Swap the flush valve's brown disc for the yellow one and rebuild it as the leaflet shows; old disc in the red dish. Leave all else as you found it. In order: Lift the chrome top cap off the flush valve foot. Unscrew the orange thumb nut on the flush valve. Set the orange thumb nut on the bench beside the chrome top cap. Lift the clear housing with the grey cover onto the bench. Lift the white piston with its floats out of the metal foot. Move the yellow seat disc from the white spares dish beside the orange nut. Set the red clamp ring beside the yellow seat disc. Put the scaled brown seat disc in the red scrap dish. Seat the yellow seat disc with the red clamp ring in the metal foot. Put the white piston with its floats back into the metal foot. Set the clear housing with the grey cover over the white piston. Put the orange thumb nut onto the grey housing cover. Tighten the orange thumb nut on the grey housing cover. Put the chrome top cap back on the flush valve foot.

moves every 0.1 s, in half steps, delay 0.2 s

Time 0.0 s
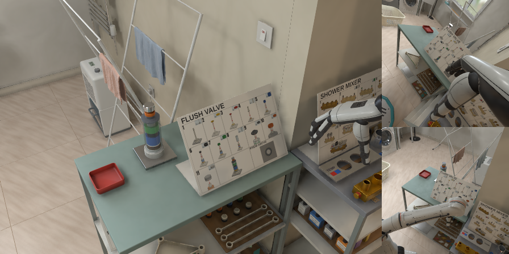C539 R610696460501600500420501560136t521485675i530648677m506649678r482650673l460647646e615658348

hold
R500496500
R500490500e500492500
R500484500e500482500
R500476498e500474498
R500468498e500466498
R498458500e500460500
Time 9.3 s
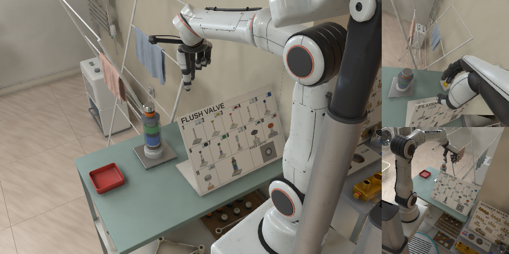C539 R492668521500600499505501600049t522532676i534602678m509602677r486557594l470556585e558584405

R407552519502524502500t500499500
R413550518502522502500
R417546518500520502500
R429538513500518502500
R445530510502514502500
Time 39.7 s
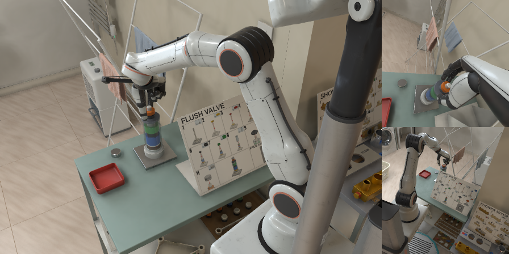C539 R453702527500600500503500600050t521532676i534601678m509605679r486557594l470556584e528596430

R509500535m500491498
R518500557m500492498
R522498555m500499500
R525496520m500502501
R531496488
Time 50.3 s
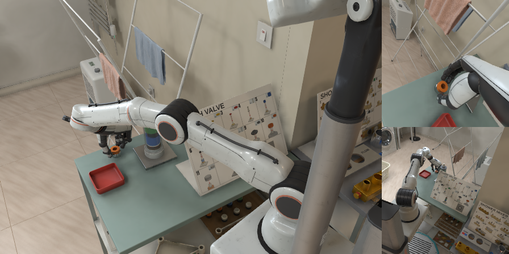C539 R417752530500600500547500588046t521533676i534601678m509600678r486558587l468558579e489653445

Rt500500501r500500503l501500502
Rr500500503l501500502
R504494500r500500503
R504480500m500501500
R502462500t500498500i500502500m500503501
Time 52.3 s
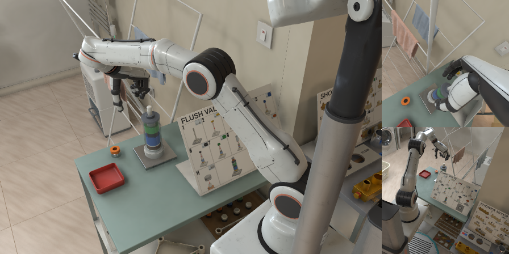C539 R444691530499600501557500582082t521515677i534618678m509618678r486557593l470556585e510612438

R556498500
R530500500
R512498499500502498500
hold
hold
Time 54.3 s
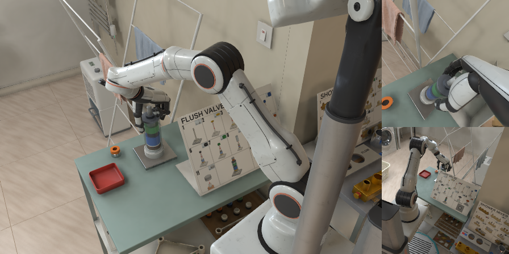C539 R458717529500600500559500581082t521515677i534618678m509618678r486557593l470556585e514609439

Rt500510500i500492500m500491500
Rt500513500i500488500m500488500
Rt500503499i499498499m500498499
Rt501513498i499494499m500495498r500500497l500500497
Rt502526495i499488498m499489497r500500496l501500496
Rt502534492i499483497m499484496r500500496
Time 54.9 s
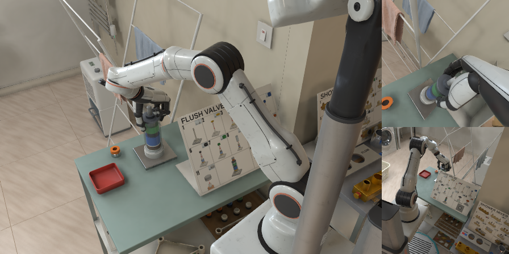C539 R458717529500600500559500581066t521523677i534611678m509610678r486557593l470556585e514609439

Rr500500496l501501496
Rt502534492i498481497m500483496r500500496
Rr500501496l501501497
R502498500r500501496l500501497
Rr500501496l500501497
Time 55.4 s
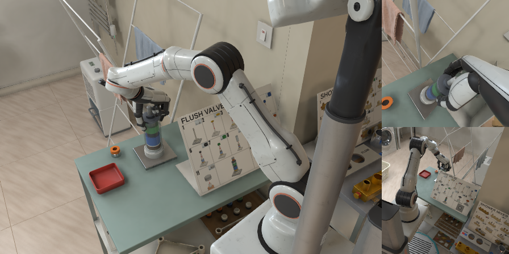C539 R458717529500600500559500581061t521527676i534609678m509608677r486557586l470557578e514609439

Rt503532493i498482497r499501496l500501497
hold
Rt502530493i499483497m499485496r499502498l500501498
R502496498t502529494i499484498m499486497r500502498l500501498
R502480498
R502458500r500502499
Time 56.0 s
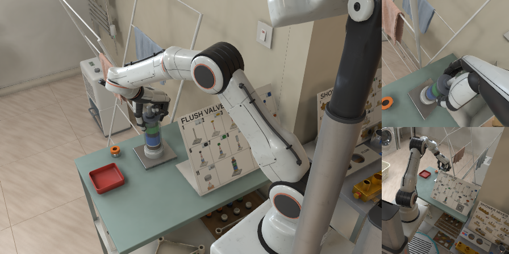C539 R458717529500600500559500581061t521526676i534609678m509608677r486559581l469559574e514609439

R502432500t502528494i498485497
R504414500t502527495i498485498m500487497
R502406498t502526495
R502404498i499486498
R502404500
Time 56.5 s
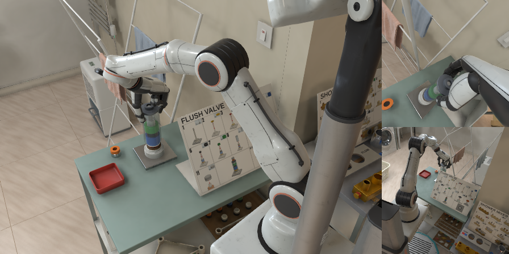C539 R458704529500600500559500581061t521526676i534609678m509608678r486561580l469559572e517605436

R502404500
R504404500
R504406498t502525495m500488497
R502408500
R502416496i499487498
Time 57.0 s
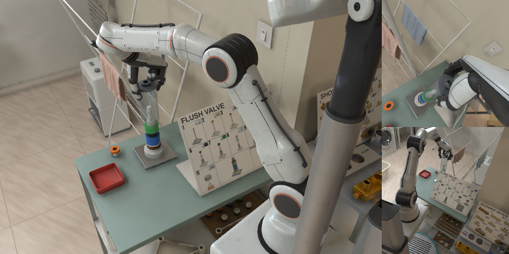C539 R458679529500600500559500580061t521526676i534609678m509608678r486561580l469559572e521601433

R501440480500502500500
R499462460
R497492434500504500500i498486498
R496516414498506500500
R493534404498506498500
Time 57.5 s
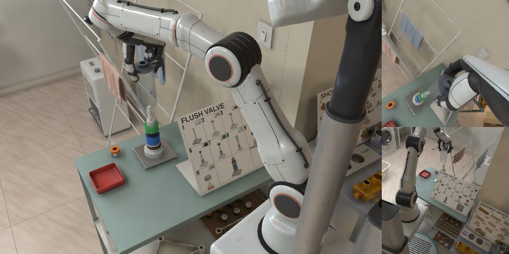C539 R457660525500600500560500580061t521526676i534609678m509608678r486561580l469559572e523599430

R493542402500504498500
R495550402500506500500
R495554402498506500500
R495556406498506500500
R495558408498506498500
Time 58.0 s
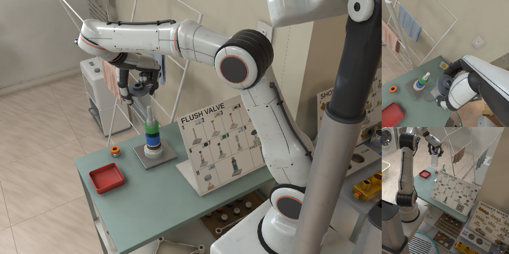C539 R455669500500600501564499577061t521526676i534609678m509608678r486561580l469559572e527593419

R495560406496506498500
R496562410496506500500
R496566414498506500500
R496570416498506500500
R496574420498506500500
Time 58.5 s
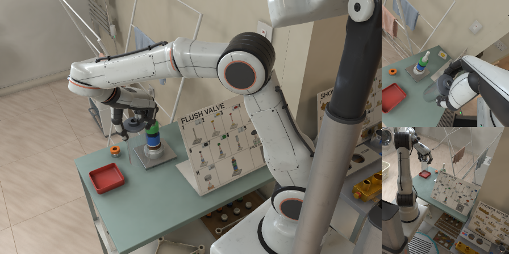C539 R453686475500600501568499573061t521526676i534609678m509608678r486561580l469559572e527592412

R497578428498504500500
R498584440496504500500
R499584456496506500500
R500572474
R501552488498502502500
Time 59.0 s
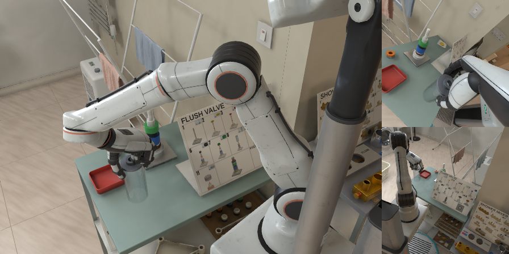C539 R451708454500600501572499569061t521526676i534609678m509608678r486561580l469559572e519595408

R504526496
R504504500
hold
hold
R500512500
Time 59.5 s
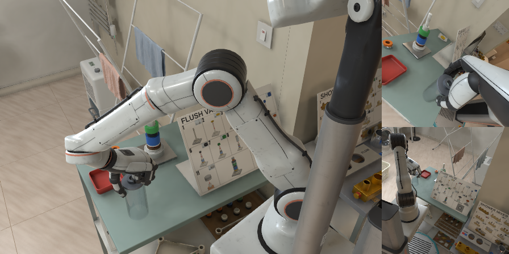C539 R450720450500600501574500568061t521526676i534609678m509608678r486561580l469559572e514598408

R500524500500500498500
R500526502
R500520502
R504514500
R504508500
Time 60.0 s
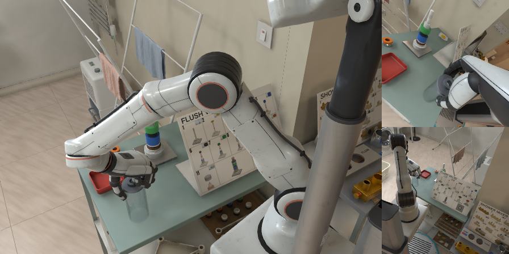C539 R450724450501600500574499568061t521526676i534609678m509608678r486561580l469559572e511600408

R502502500
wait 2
R504500500t501513498i500493499m500493498
Rt500501500i500499500m500499500
Rt500499500i500501500m500501500
Rt500499500i500502500m500502500
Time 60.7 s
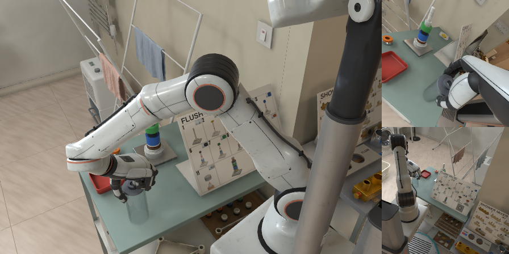C539 R450727450501600500574499568062t521525676i534609678m509608678r486561580l469559572e510601409

Rt500499500i500502500m500502500
Rt500498500i500503500m500503500
R502498500t500492500i500507500m500507500r500497504l501498504
Rt501493500i500505500m500505500r500496505l500498504
Rt501496500i500502500r500498508l501497508
Rr500499505l500499505
Rr500500504l500500504
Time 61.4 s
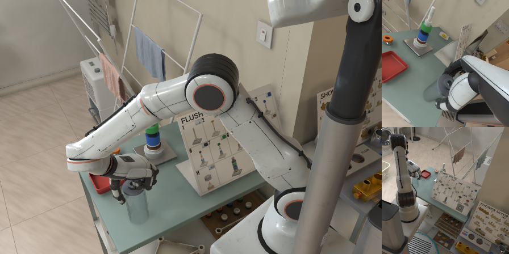C539 R450727450501600500574499568078t521517677i534616678m509616678r486558583l469557575e510601409

Rr500500503l501500502
Rr500500503l501500502
Rr500500503l501500502
Rr500500503l500500502
R502488500
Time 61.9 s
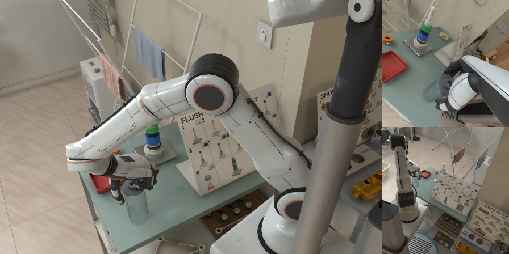C539 R450727450501600500574499568079t522516677i534616678m509616678r486558590l470556582e510601409

R502470500l501499501
R504446500l501499501
R504426500
R505416512500502500500t500506500i500494500m500494500
R504416530500506500500t500512500i500489500m500489500
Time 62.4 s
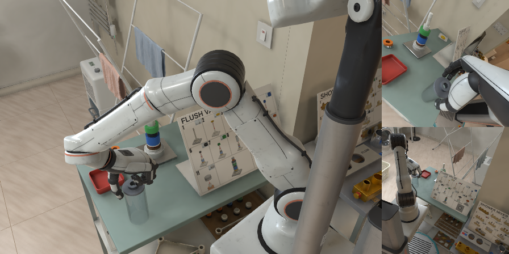C539 R450719450501600500574499568079t522516677i534616678m509616678r486557593l470555584e513599408

R506426556500508500500t500512500i500488500m500488500
R510440578500508498500t500511500i500489500m500489500
R511452597500508498500t500507500i500494500m500495500
R511464603500510500500t500502500i500496500m500497500
R511472605502510500500t500498500
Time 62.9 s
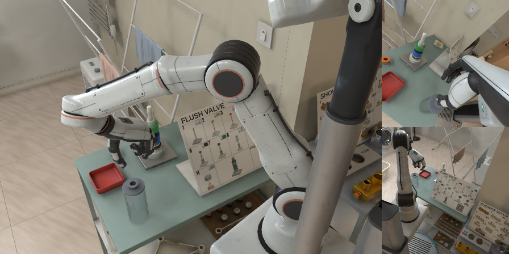C539 R451699464501600500577500563049t522530677i534601678m509601678r486557593l470555585e520595411

R512476607502508500500t500504499i499496499m500496499r500500499l500500499
R514480609502508500500t500502500i499500500m500499500r500500501l500501500
R514484607502508502500t500505500i500499500m500498500r499500500
R514488607502508502500t499500500i501502500m500502500r500500501l500500501
R512488609502508502500m500501500
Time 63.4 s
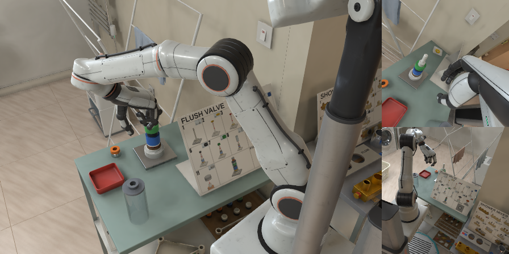C539 R454692493501600499582500557043t522534676i533598678m509598677r486557594l470556584e517599422

R511490605502508500500i500501500
R513492601504508500500
R510494586504508502500
R509494568
R507496542502502502500
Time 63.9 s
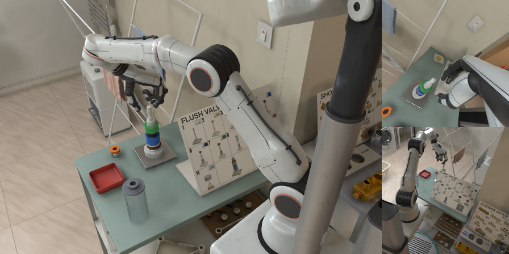C539 R457690522501600499587500550044t521534676i534599678m509599678r486557594l470555585e512610437

R503498516
hold
hold
hold
hold
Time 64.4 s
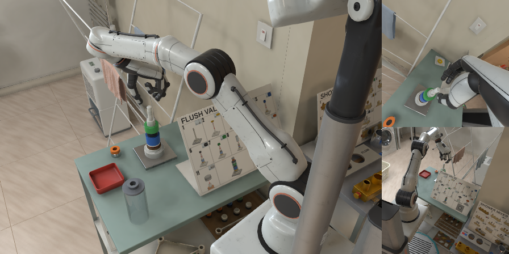C539 R458689529500600500588500548044t521534676i534599678m509599678r486557594l470555585e510615443

R502520500
R502542500
R502560500
R502566498
R502570498
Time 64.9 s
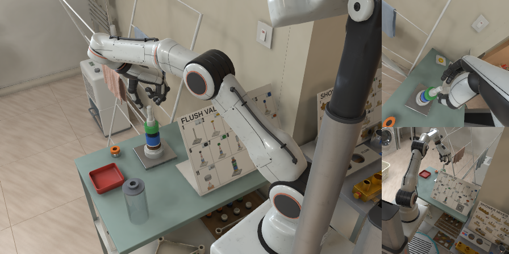C539 R458696530500600500588500548044t521534676i534599678m509599678r486557594l470555585e510616443

R502564500
R504548500
R504530500
R502518500
R502514500
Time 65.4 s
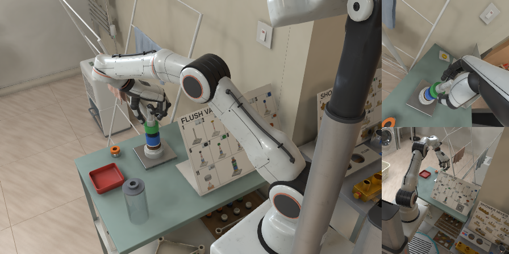C539 R458712529500600500588500548044t521534676i534599678m509599678r486557594l470555585e507619445

hold
hold
hold
Rt500505500i500495500m500495500
Rt500510500i500489500m500489500
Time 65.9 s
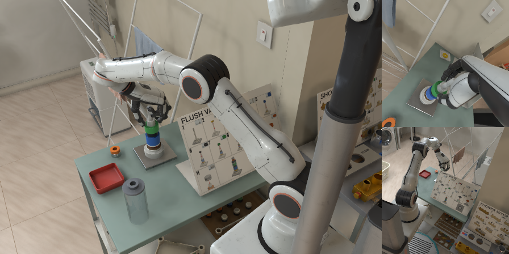C539 R458715529500600500588500548044t521534676i534599678m509599678r486557594l470555585e507620445

Rt500511500i500489500m500489500
Rt500503500i500498500m500499500r500500499l501500499
Rt501513497i499495498m499496498r500500497l501501497
Rt503525492i498488496m499490495r500500496l501500496
Rt504531489i497484495m499486494r500500496l501500496
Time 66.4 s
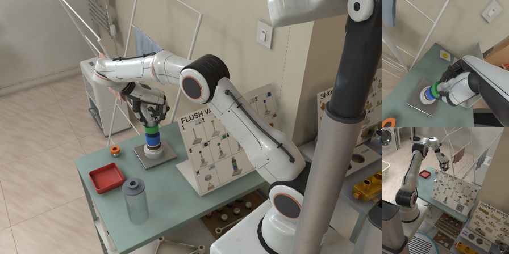C539 R458715529500600500588500548027t521542677i534591678m509590678r486557594l470555584e507620445

Ri497484495r500500496l501501496
R504498500t503531489i497482494m500487495r500500496l501501496
Rt503528491i498483495m500488496r500501496l500501497
Rt503529490r499501496l500500497
R502500500t502523493i498486496m500491497r499501496l500501497
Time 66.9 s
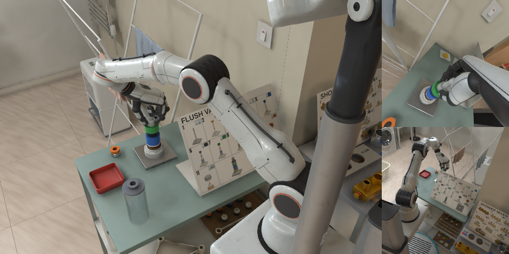C539 R458715529500600500588500548022t521545676i533590678m508587676r486557587l471557578e507620445

Rt502520493i498488496m500493497r499501496l500501497
Rt502519494r500501497l500501497
Rt502521493r500502497l500501498
Rt502519495i498489497m500494498l500501498
Rt503523493i498487496m500492497r499502499l500501499
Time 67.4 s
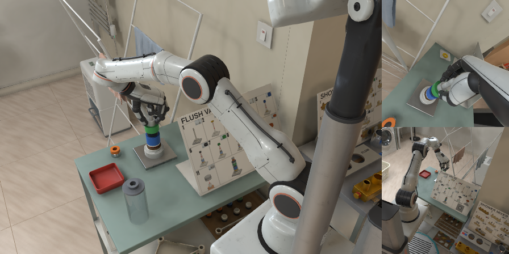C539 R458715529500600500588500548022t521545676i534589678m509587677r486559581l469558573e507620445

R504490500t503529490i497484495m500489495
R504472500t503530489
R502446500t503526491i497485495m500490496r500501499
R502422500t503528490i497484495m499489496
R504410498
R504406498
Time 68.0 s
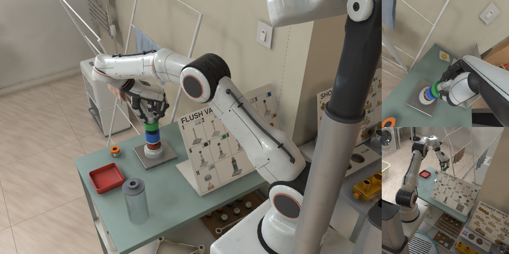C539 R458710529500600500588500548022t521545676i534589678m509587677r485561580l469559572e508619444

R504404500
R502404500
R502406498t503526491i498484495m500490496
R502404498
R504410496
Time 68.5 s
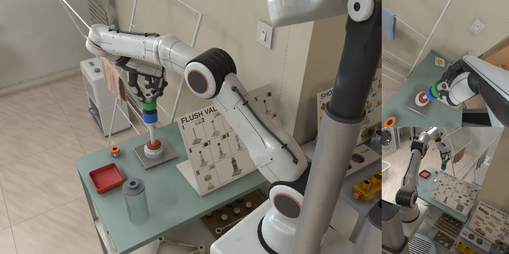C539 R458685529500600500588500548022t521545676i533590678m508587677r486561579l469560572e511614442

R503416492
R502442478
R501474462500502500500t503525492i497485495
R502510446
R501542434t503524492
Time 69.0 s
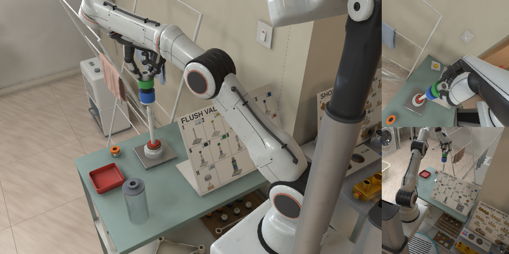C539 R458662527500600500588500548022t521545676i534589678m508587677r486561579l469560572e510614442

R501564428498502498500
R503576428m500491496
R503580432500502500500
R503584432500504500500
R501586434
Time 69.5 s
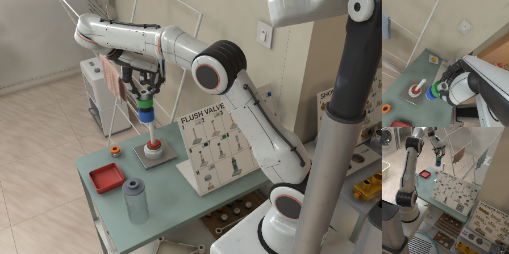C539 R457675510500600500588500547022t521545676i534589678m508587677r486561579l469560572e515604431

R502588438498502500500
R502588440498502500500
R504588444
R502590448498502500500t503525492i498484495m500490496
R503590456
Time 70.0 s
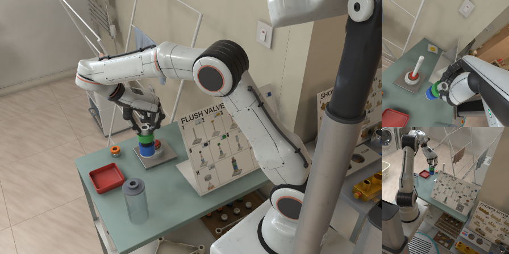C539 R457699493500600501589499545022t521545676i534589678m508587677r486561579l469560572e515602425

R504580468
R503562482
R501536492500502502500
R504514496
Rt502524492i497485495m500491496
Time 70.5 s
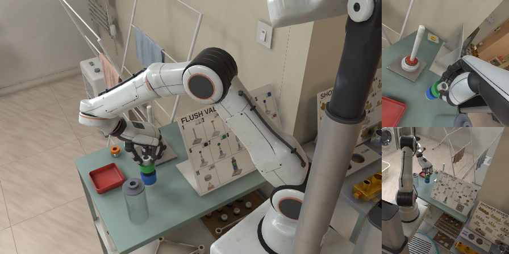C539 R457722482501600500590499544022t521545676i534589678m508587677r486561579l469560572e509606424

hold
R502496502498500500500
hold
hold
R502512498
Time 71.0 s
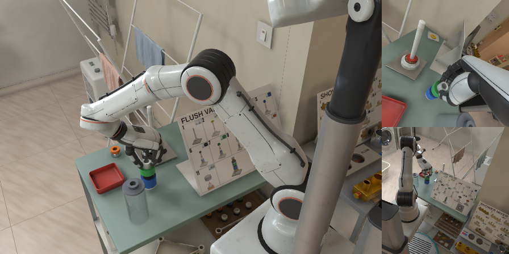C539 R457724482500600500590500543022t521545676i534589678m509587677r486561579l469560572e509606425

R500526498502500498500
R500530498
R502522498502500498500
R504514500
R504510500
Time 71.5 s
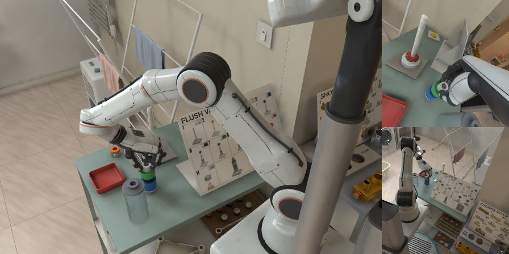C539 R456729482502600500590498543022t521545676i534589678m509587677r486561579l469560572e506609425

hold
Rt504525492i497484495m500490496
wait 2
Rt502513497i499492498m500495498
Rt499500500i501500500m499500500
Rt500499500i500501500m500501500
Rt500499500i500502500m500502500
Rt500499500i499502500m500502500
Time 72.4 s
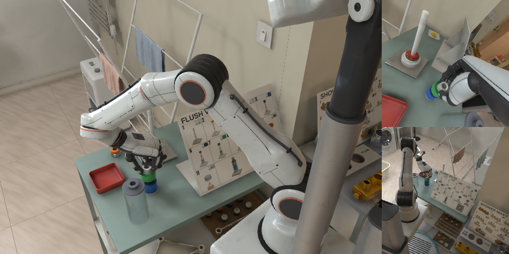C539 R456731482502600501590498543024t521544676i535590678m508588677r486561579l469560572e505610426

R502500500t500498500i500502500m500503500
Rt500493500i499506500m500507500r500498505l501498505
hold
Rm500504501r500498510l501497508
Rt501499501i500501500r500498507l500499505
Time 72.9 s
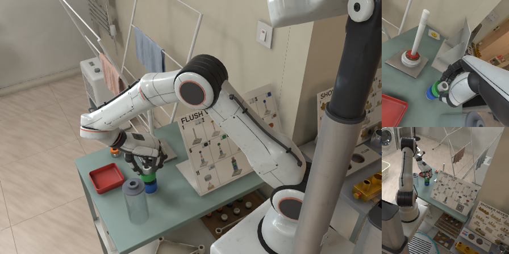C539 R456732482502600501590498543035t520539676i534596678m509594677r486560582l469558575e505610426

Ri500499500r500500505l500500504
Rt501500500r500500503l501500502
Rr500500503l501500502
Rl501500502
Rr500499502l500500502
R502492500l500499502
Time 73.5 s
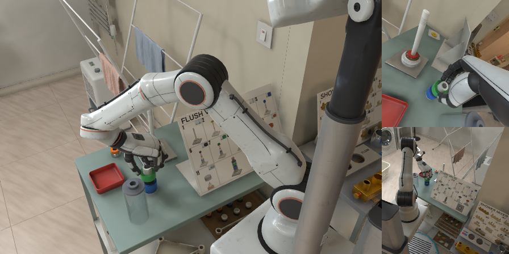C539 R456732482502600501590498543040t521536676i533597678m509597678r486558592l470556582e505610426

R504480500
R504472500
R504470500l501500500
R502476500
R502486500
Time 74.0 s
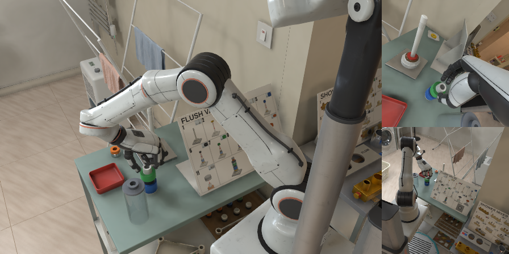C539 R456728482502600501590498543040t521536676i533597678m509597678r486557594l469555585e506609425

hold
hold
Ri500501500
Rt500494502i500508502m500495497
Rt500479503i497525503m499477480
Rt500465502i494534502m499470457
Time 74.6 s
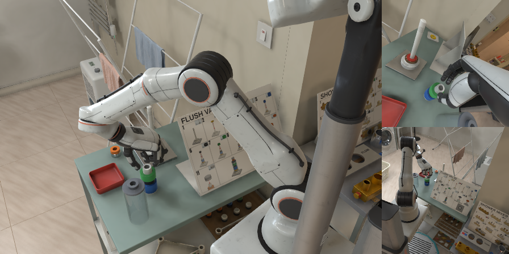C539 R456726482502600501590498543040t521536676i533597678m509597678r486557594l470556585e507607425

Rt501462498i493538496m500474442
Rt500470496i492526495m501489453
Rt500482496i494515496m501496479
Rt500492498m501499492
Rm501500495
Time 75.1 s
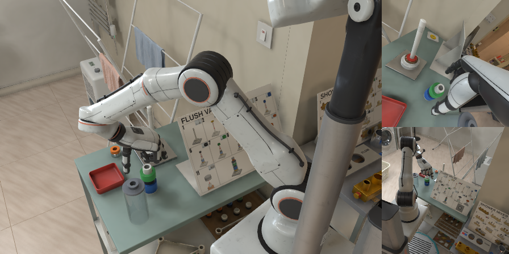C539 R456726482502600501590498543090t522492677i525644678m508562615r486557594l470556585e507607425

R502494500t500507502i499498501
R502476500t500512501i500493501m500501498
R504452500500502500500i500488501
R506426504500504502500t500510500i500488501
R506408506500506502500t500511500i500488500
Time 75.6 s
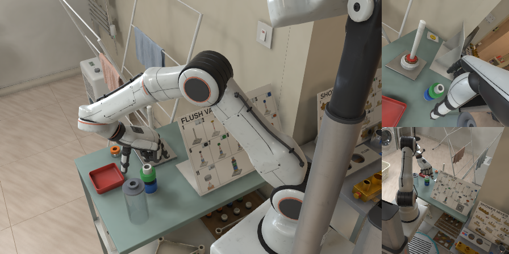C539 R456724482502600501590498543090t522491677i522644678m509562605r486557594l470556585e508607424

R511398509498508500500t500513500i500488500
R515392513498508500500t500512500i500489500
R519394519498508500500t500511500i500488500
R526396526500508500500t500510500i500489497
R535406538500506498500t500509496i500489491
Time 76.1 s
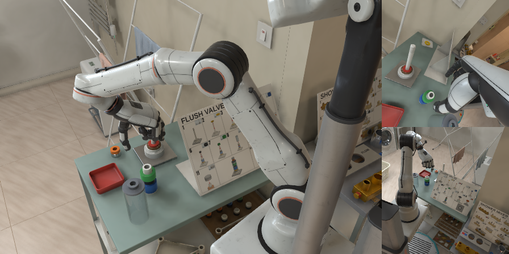C539 R458699484501600501593499538062t522510677i522623678m509562605r486557594l470556585e516600422

R543414547500506498500t500509492i501488482
R557432562500508500500t500510484i501489482
R565454574500508500500t501507485i502490488
R572480579500508500500t500503491i501490496
R574500581500506500500t501506493i501494499
